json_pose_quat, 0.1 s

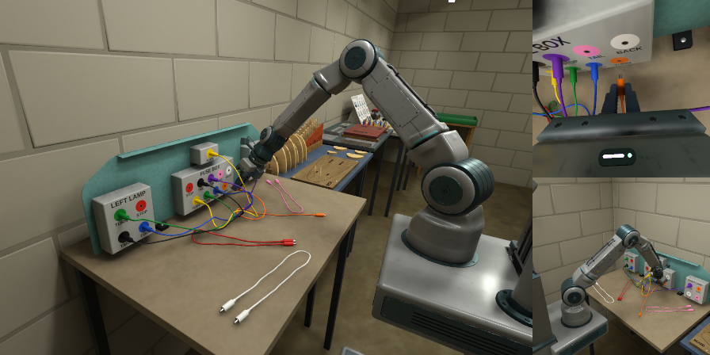R 695 -79 70, 51 18 -84, -6 -97 -25, 12. Base. Camera 173 723 492, 42 -83 -37, -88 -46 4
{"arm": {"position": [0.695, -0.079, 0.070], "rotation": [0.113, -0.957, 0.062, -0.258], "gripper": 0.012}, "base": [0.000, 0.000, 0.000]}

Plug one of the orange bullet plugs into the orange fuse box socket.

{"arm": {"position": [0.700, -0.079, 0.069], "gripper": 0.000}}
